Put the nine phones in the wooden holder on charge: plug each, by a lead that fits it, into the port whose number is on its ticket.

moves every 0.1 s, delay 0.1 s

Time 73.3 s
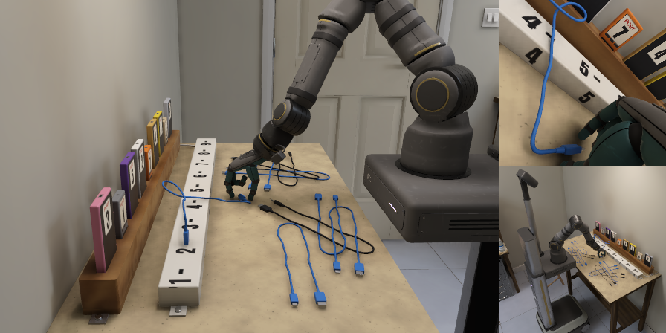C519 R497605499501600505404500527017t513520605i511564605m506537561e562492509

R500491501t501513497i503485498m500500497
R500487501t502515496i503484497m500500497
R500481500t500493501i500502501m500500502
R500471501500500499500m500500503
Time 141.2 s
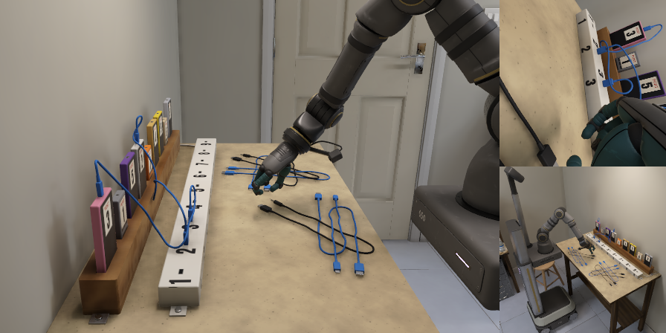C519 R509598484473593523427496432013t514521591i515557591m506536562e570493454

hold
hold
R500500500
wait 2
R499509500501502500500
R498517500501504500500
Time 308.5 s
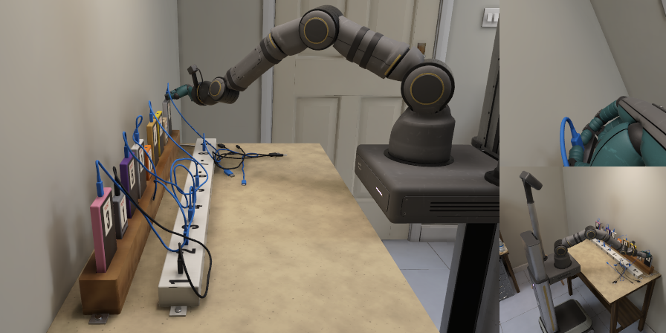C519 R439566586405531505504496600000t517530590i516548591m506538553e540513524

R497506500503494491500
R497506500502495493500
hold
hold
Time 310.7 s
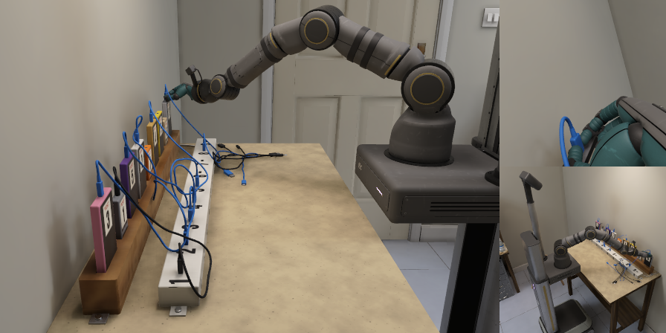C519 R439567586408540501496490599001t518529590i515548592m506538553e541514525

R498506499497500499500t500520487i504481486
R498502499494500499500t498510494i502491493m500499504
R498499499492500499500t496497499i499504499m500498508
R500497500492500499500t496491501i498509500m500500507
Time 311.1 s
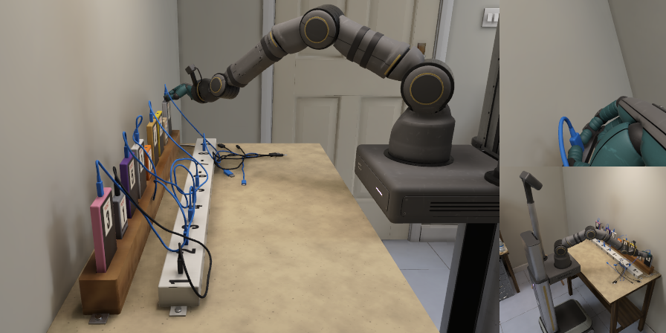C519 R438567586409540499496493600001t518529590i516549591m506537555e541513525

R511495501t496490502i498510501m499500505
R522493502498499500500t498492501m499500503
R530492502503497499500t500498500i500502500
R532492501508494497500m500500501
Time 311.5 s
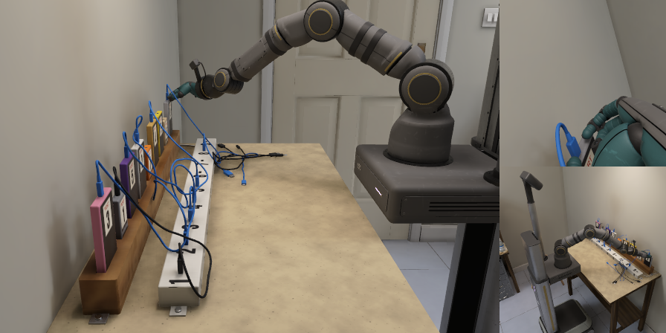C519 R443565586409541497496499600015t514520591i514559592m505537562e544509527

R530493501517489493500
R528494500525483490500
R526495501530479487500
R525496501531477487500
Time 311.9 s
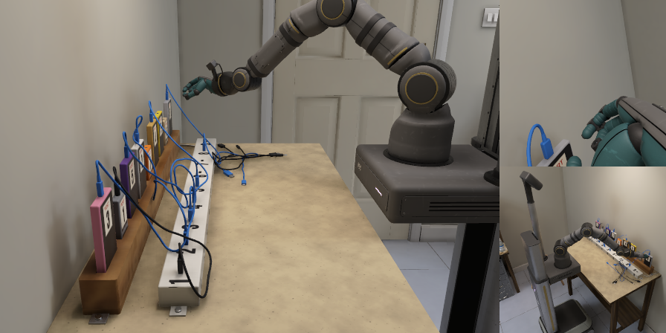C519 R454563587414551494478475594014t514521591i514558592m505537562e552501531

R526496501531475487500
R526497501531474487500
R526498500530473486500
R526499500529473486500
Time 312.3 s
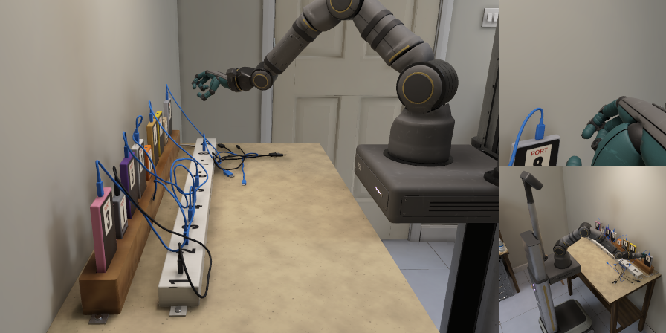C519 R462562587424564492452452574014t514521591i514558592m505537562e557498533

R527499501528472486500
R527500501528472485500
R526503499528471485500
R524508496527471484500
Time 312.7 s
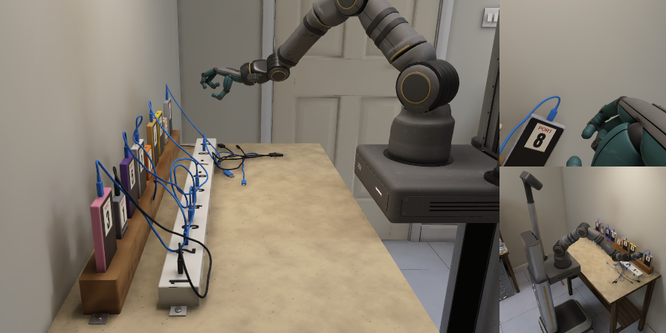C519 R471562587437578494426443536014t514521591i514558592m505537562e562496536

R519514492526471483500
R513520490526472482500
R508525489526473481500
R504527489526473481500
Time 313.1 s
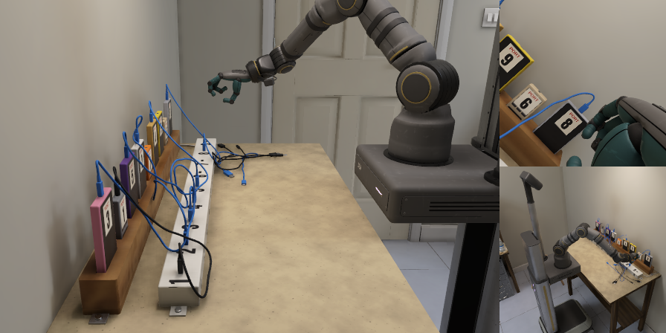C519 R478568585454589502411454492014t514521591i514558592m505537562e562496536

R501529491527474480500
R500530493526475480500
R499531495523478483500
R499531497518483487500
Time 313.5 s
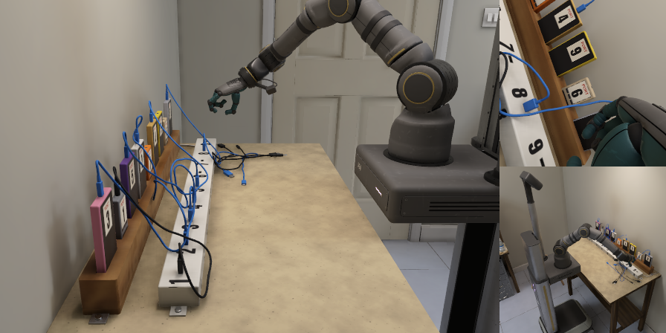C519 R479579582473594521413486452014t514521591i514558592m505537562e556500534

R499522499511489492500
R499512499
R500504500
hold
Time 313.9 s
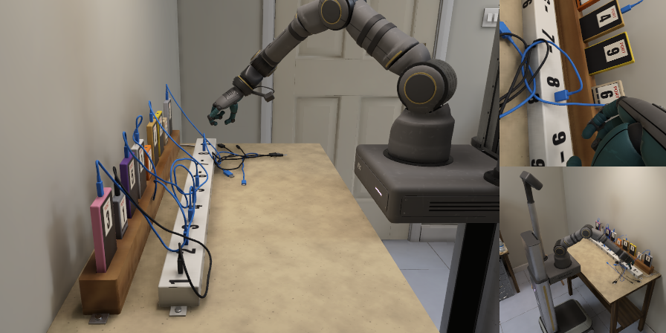C519 R479585582477593528418497443014t514521591i514558592m505537562e553503534

hold
B500499500
B500490500
B500476500
B499462500
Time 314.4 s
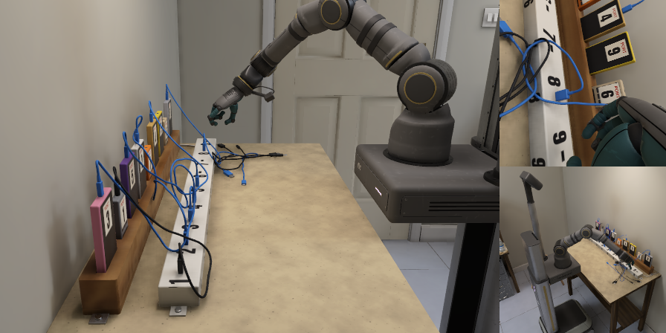C519 R479585583477593528418497443014t514521591i514558592m505537562e553503535

B499457499
B499462499
B499475500
hold
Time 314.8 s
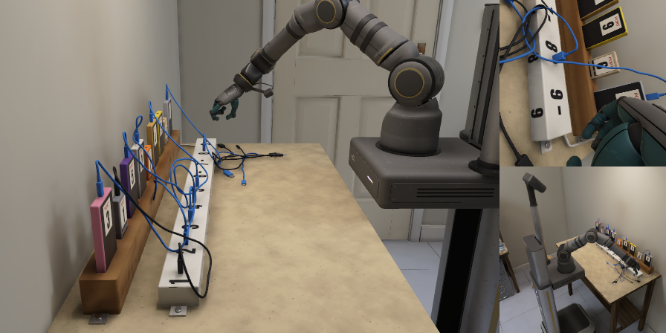C519 R479585601477593528418497443014t514521591i514558592m505537562e553503552

hold
hold
hold
hold
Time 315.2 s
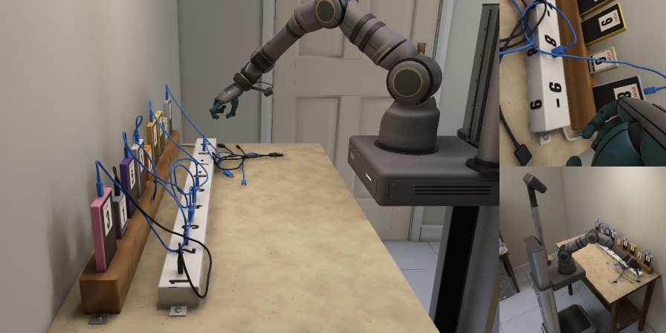C519 R479585602477593528418497443014t514521591i514558592m505537562e553503554

hold
hold
R499509501497506499500
R497518503495512497500
R496526504493517496500
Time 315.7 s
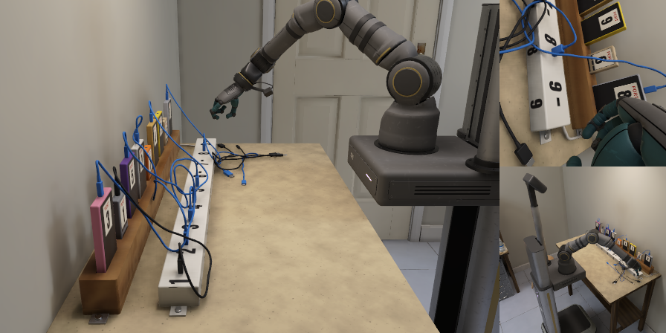C519 R479585603478593528417497444014t514521591i514558592m505537562e552503554

R496528504492519496500
R496528504492519496500
R496526504492518496500
R497519503495513497500
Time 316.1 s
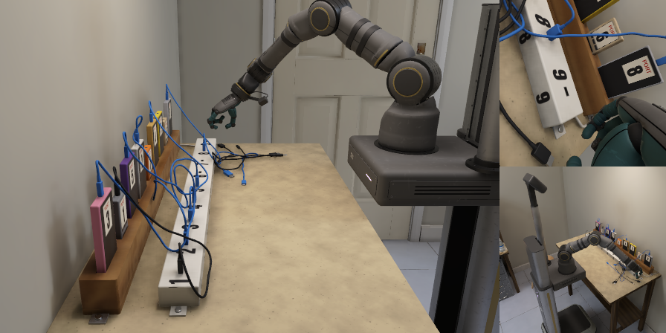C519 R478594604487597523407497462014t514521591i514558592m505537562e549508555

R499510501497507499500
hold
hold
hold
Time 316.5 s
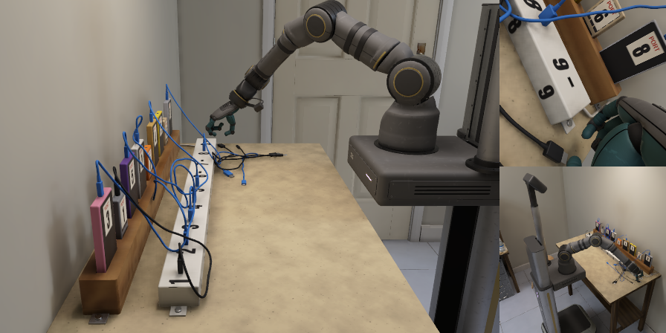C519 R477599605492598519404497473014t514521591i514558592m505537562e547511555

R501511497
R503521496
R503525496
R502521498
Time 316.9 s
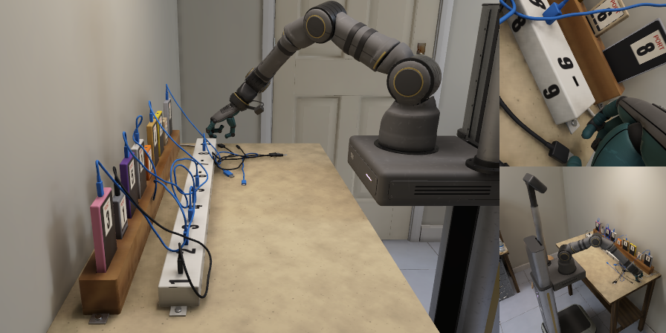C519 R478603604492598519404497473014t514521591i514558592m505537562e547513556

R500515498
R500510500
hold
hold
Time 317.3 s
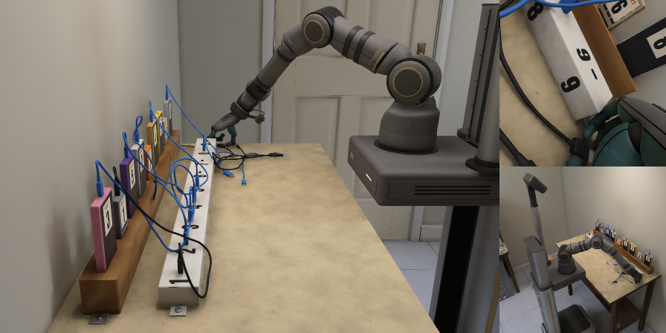C519 R478608604492598519404497474014t514521590i514558591m505537562e546515557

hold
Rt500502500i500497500
Rt501505500i501495500
hold
Ri501496500
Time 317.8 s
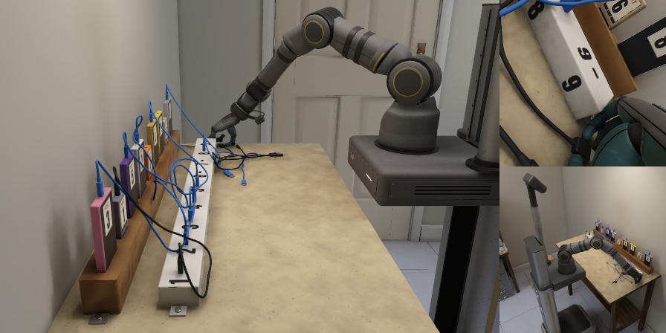C519 R478608604492598519404497474010t514523590i515555591m505537562e546515557

Ri500496500
Ri500496501
Rt500498500i500500501
Rt500501499i500498499m500500499
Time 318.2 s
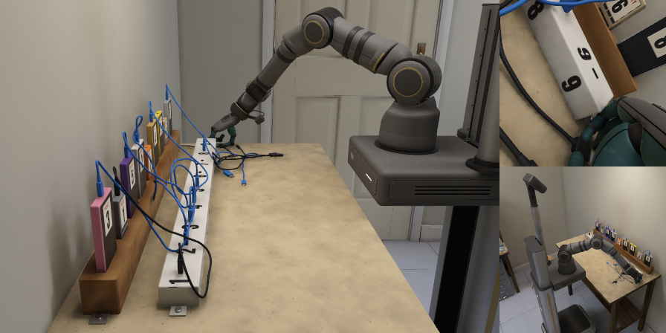C519 R478608604492598519404497474007t515525590i515552591m505537562e546515557

Rt500504498i501496498m500500497
Rt500506497i501494497
Rt500505498m500500497
R500502499501500499500t500506499i501493498m500500497
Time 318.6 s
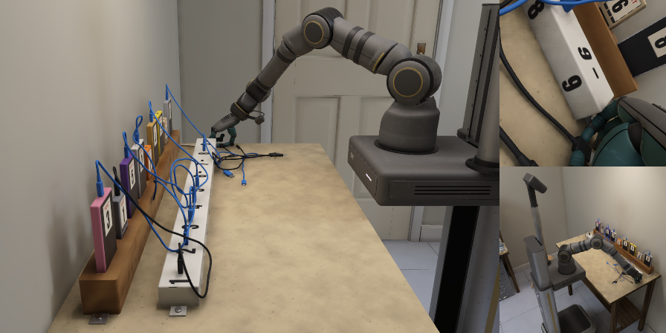C519 R478608604492598519404497474005t515526589i515552590m505537560e546515557

hold
Rm500500497
Rt500507498
hold
Rt501507497i502493497m500500498
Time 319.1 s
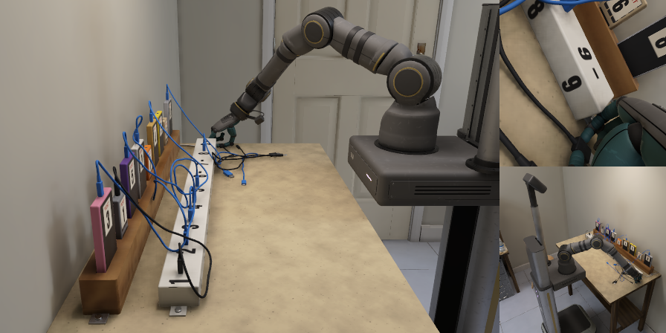C519 R478608604492598520404497474005t515526590i515551591m505537556e546515557

R501499500t501509496i502490496m500500498
R501493500t501510496i502490495
R503482499m500501498
R505469498i502489495
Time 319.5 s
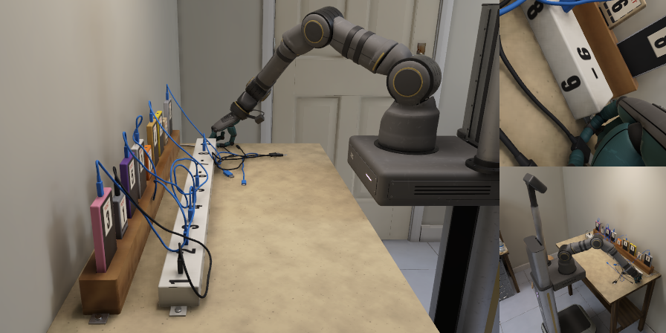C519 R478607604493598519404498474005t515527590i516551591m505537554e546514557

R509462490t500508496i501491495
R512463477t500505498i500494497
R515467465t500504498i500495497
R517472456t500505498i501494497
